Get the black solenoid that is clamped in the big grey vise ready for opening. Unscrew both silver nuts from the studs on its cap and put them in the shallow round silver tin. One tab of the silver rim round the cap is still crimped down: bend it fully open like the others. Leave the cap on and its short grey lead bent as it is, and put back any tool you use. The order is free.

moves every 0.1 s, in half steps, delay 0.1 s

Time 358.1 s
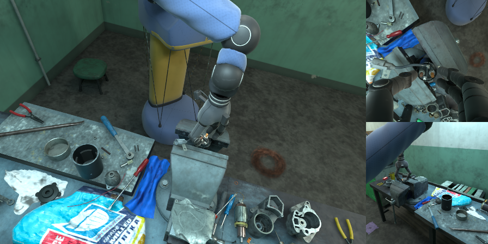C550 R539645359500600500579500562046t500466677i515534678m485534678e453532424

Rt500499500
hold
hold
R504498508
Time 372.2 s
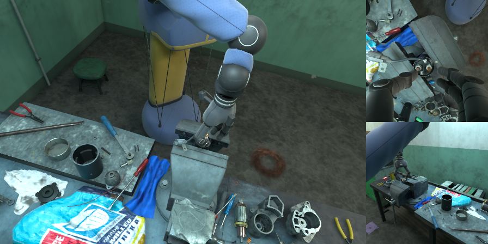C550 R541645358500600500579500562045t500467676i515534678m485534678e457531423

R499494522e496500500
R518492509e518496497
R522494499e524500493
R520494499e522504493
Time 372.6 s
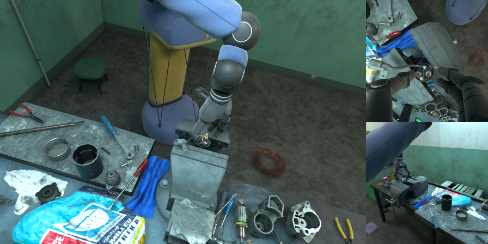C550 R541645360500600500579500562051t500461677i515534678m485534678e454531424

R520492503e518504493
R520494509t500505499e516502495
R518494515t500506499
R513496520t500507499
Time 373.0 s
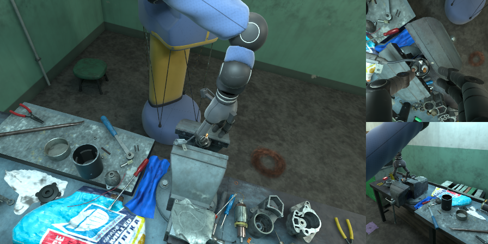C550 R545644360500600500578500562052t500460677i515534678m485534678e457530424

R511498522t500508499
R512500514
R512500500
R497500478t500501500
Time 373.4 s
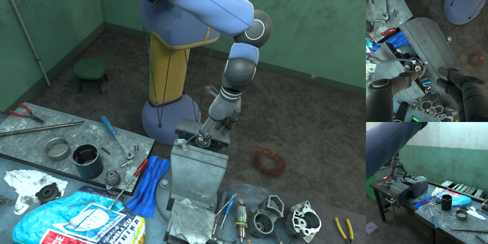C550 R548644363500600499578501562046t500466676i515534678m485534678e459530424

R475500465
R457504483t500499500
R452502510t500497500
R471498523e472502507
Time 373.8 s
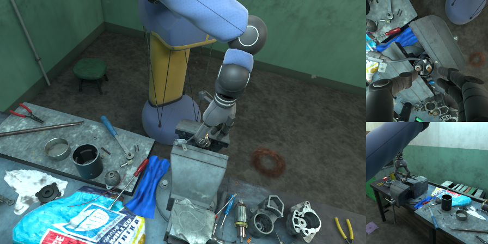C550 R542645358500600500579500562045t500467676i515534678m485534678e457531423

R499494522
R518494509
R520496499t500501500
R520494497t500503500
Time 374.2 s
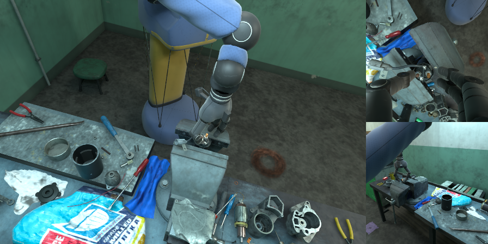C550 R541645360500600500579500562051t500461677i515534678m485534678e454531425

R520492503t500504500
R520494511t500505500
R518496515t500506499
R515496521t500508499
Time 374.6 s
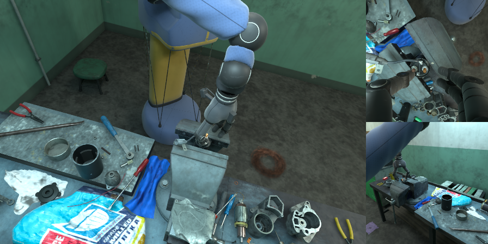C550 R545644360500600500578500562053t500459678i515534678m485534678e457530424

R511496524t500509498
R511498516t500508499
R514498502t500507499
R499498484t500507499
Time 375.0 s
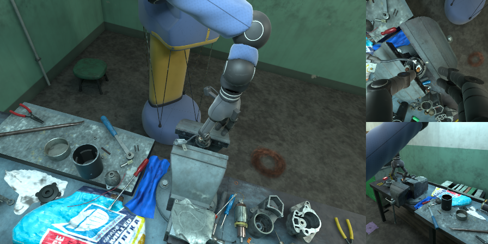C550 R548644362500600499578500563047t500464677i515534678m485534678e458530424

R475502465e502510494
R457504481e478508499
R452502508t500497500e460508505
R471498523t500496500
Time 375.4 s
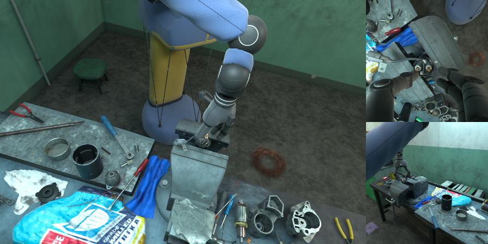C550 R542645358500600500578500562043t500469676i515534678m485534678e457531424

R499494522t500496500
R518492509t500497500
R522494499t500499500
R522494499t500502500
